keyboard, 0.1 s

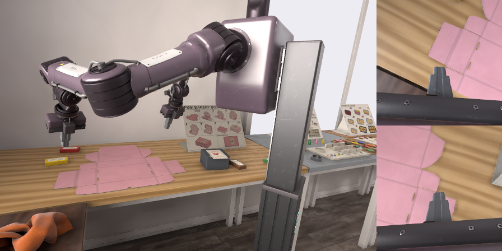R -93 266 1073, -29 91 31, 74 0 68, 0. L -427 267 740, -28 91 31, 74 0 68, 0. Base. Camera 1261, 1 23 97, 100 -6 0

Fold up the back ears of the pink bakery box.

R> f8 L> f8
